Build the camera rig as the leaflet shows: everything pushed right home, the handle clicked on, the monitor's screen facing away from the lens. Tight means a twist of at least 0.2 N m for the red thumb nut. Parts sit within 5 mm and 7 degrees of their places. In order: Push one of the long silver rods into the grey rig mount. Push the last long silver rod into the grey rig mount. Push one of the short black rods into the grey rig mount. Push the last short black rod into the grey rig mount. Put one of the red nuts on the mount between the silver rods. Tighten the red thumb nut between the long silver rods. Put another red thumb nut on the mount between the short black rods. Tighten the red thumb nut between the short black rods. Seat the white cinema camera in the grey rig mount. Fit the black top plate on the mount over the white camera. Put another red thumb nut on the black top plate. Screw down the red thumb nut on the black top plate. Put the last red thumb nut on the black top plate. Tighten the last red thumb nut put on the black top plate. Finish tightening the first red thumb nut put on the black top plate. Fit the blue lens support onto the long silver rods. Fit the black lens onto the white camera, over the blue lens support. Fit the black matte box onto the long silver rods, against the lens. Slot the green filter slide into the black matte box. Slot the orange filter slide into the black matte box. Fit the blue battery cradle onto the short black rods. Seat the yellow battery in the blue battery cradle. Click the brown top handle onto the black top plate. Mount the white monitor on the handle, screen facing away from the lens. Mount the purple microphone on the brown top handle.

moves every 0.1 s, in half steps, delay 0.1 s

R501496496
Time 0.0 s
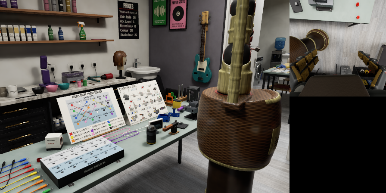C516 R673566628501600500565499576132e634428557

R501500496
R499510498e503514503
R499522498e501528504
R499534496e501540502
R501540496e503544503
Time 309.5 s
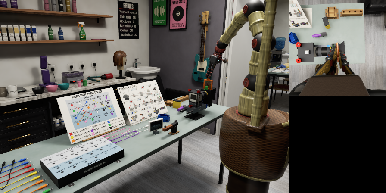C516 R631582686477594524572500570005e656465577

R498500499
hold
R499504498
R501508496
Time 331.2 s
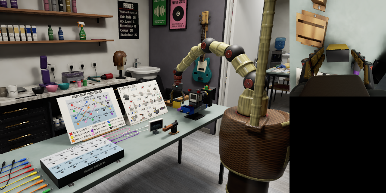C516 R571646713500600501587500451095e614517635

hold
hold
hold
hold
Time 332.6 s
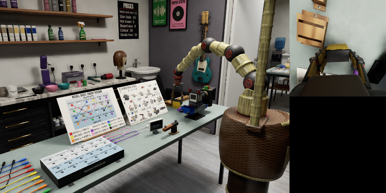C516 R571646713500600501587501451069e614517635

R501462496502502499500
R500442494
R501420489500502500500
R501404487500504500500
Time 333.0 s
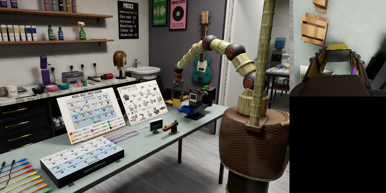C516 R571638712500600501587501450069e615512633

R502394485500506500500
R501390481499506498500
R501386481499506498500
R501386481498506501500
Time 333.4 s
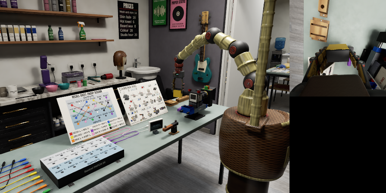C516 R572616709500600502585501447069e618500626

R503386482498506501500
R503386482500506500500
R504392476500506500500
R503402468499506498500
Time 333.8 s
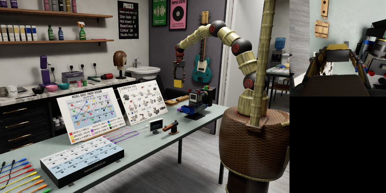C516 R572590705500600501582501443069e622487616

R505420451499506498500
R506442434500506500500
R508466412500506500500
R510482397499506498500
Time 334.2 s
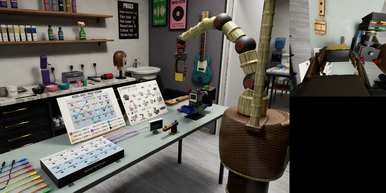C516 R573578695500600502580501439069e625480608

R511492393499506498500
R512494390498506501500
R512496390498506501500
R512496390
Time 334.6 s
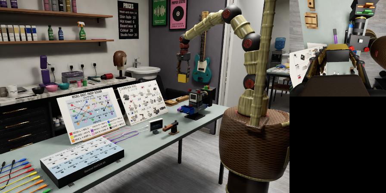C516 R576577668500600502576501435069e633468587

R512504397498506499500
R510514406498506499500
R509536421498506501500
R507556436498506501500
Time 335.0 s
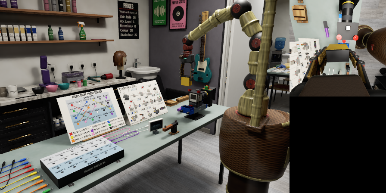C516 R578580649501600502574501433069e638465576

R507576452498506501500
R507586465500506500500
R505586474500506500500
R504578478500504500500
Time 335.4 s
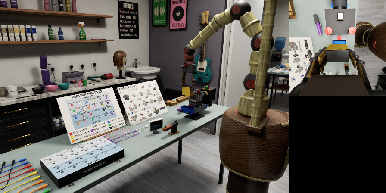C516 R578598640501600502571501429069e637466575

R504562484500504500500
R505546490
R505528495
R503516497
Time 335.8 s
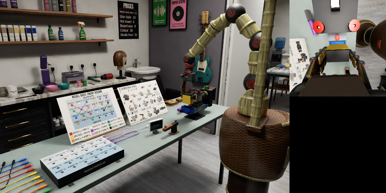C516 R579612637501600501569500428069e632470579

hold
hold
hold
hold
hold
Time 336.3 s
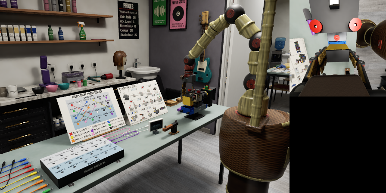C516 R579613637501600501569500428069e631471580

hold
R502496501
R503496503
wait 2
R504496499
hold
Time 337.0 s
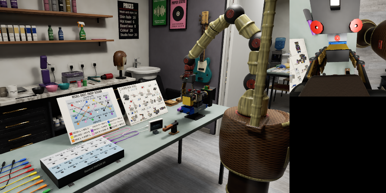C516 R579613637501600501569500428069e631471581

R502498499
R502502499499502502500
R502506499
R504506501499502502500
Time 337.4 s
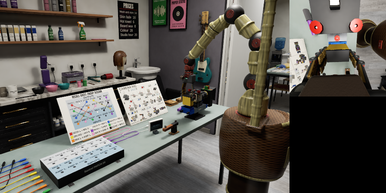C516 R579614637501600501569500427069e631471581

R502506501
R502506499498500501500
R502506499
R504506499
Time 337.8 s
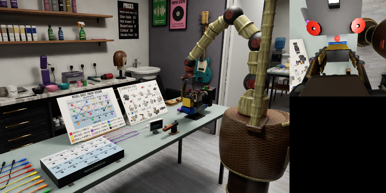C516 R579617637500600500568500427069e630472583

R504506499
R503508497
R502508499
R502508499
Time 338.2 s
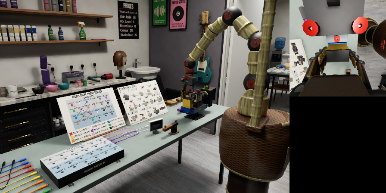C516 R579619637500600500568500427069e629473584

R502506499
R502506499
R502506499
R502506499
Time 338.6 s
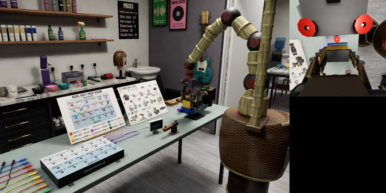C516 R579622637500600500568500427069e628474585

R502506499
R504508499
R504512499
R502512499498500501500
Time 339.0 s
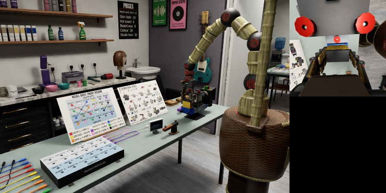C516 R579623637500600500568501427069e627475586

hold
hold
hold
R504506499498500501517
R503500497
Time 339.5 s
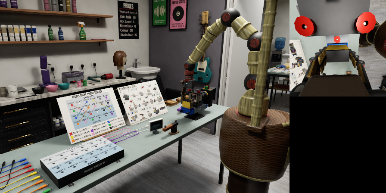C516 R579623637500600501568501427070e627475586

R503498497
hold
hold
R504496499
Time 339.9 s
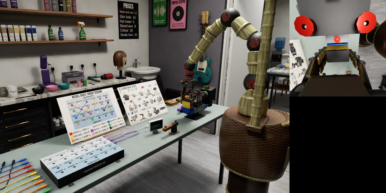C516 R579623637500600500568500427075e627475586

hold
hold
hold
R502490499
R502478499
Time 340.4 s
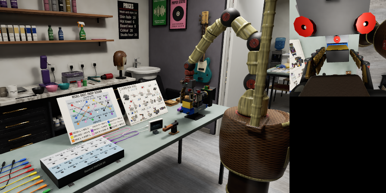C516 R579623637499600500568500427087e627475586

R502464499
R501454498
R498446492
R494444485502500499467
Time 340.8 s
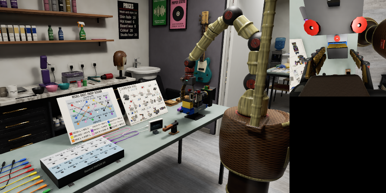C516 R579617637499600500568500427087e630472582

R483452469
R471464450
R460480432501500498500
R454488419
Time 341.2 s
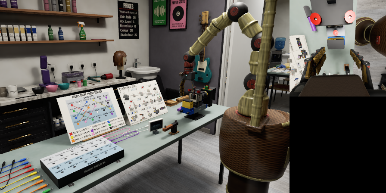C516 R575607630500600501568501427087e633468575

R450494412
R448496411500500500500
R450502412
R451508416500500500500
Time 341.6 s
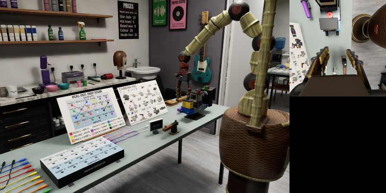C516 R564605612502600503568501427059e631467568

R453520422499500498500
R456534425
R459550430500500500500
R463558438
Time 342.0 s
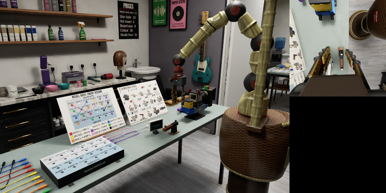C516 R553610594503600504568501427054e624470564

R471560448
R480558460498500501500
R487550475500500500500
R492538488
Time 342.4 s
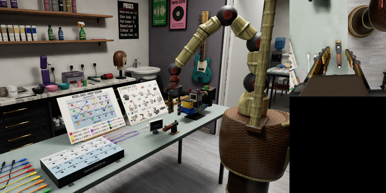C516 R546623582504600505568500427054e612476562

R500526494
R504514499
R504506501
hold
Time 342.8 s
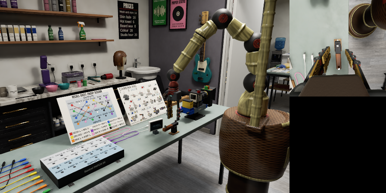C516 R545630580504600505568501427054e607479563

hold
hold
R502502499500498500500
R502512499
R504528501502498499500
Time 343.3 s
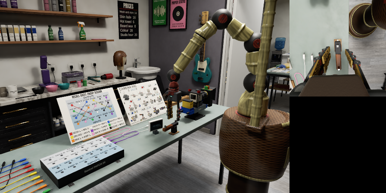C516 R545631580504600505569501427054e607479563

R504542501
R505550503
R505550503
R507544502
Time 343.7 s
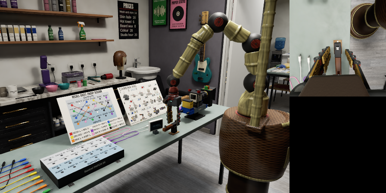C516 R545641581505600506569501428054e599486564

R507532502
R502516501
R502506501
hold
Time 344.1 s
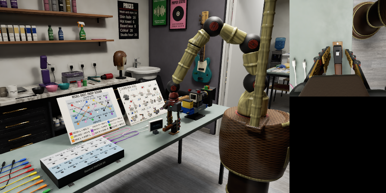C516 R546648581505600506569501428054e596489565

hold
R502498499500500500464
hold
hold
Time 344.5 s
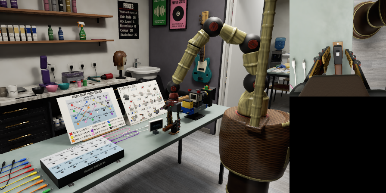C516 R546649581505600506569501428054e596489565

hold
hold
hold
hold
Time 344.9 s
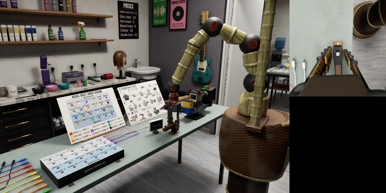C516 R546649581505600506569501428039e596489565

hold
hold
hold
hold
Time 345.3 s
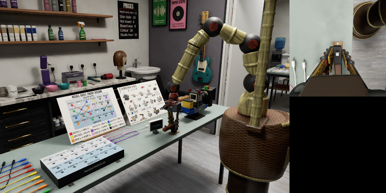C516 R546649581505600506569501428028e596489565

hold
R502490499
R502482499
R502470499
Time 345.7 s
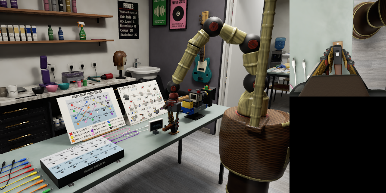C516 R546648581505600506569501428028e596489565

R502460499
R503446503
R506436507
R515426516
